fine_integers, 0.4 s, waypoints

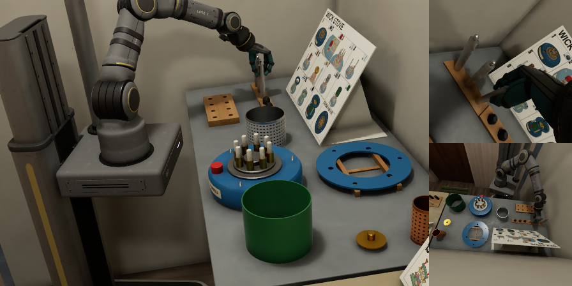R 403 435 98, 0 1 -100, 87 50 0, 14, tips 13 25 105, 20 50 105, 6 52 106. Base. Camera 541 -1245 734, -17 87 -46, 99 13 -10
40346,43501,9778,-15682,-27176,-57,1403,1264,2463,10498,2005,5025,10541,583,5227,10556,0,0,0

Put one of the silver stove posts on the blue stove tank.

40351,43508,9782,-15681,-27178,-60,0,1360,3408,10254,1930,4620,10475,479,4818,10409,24,-17,0
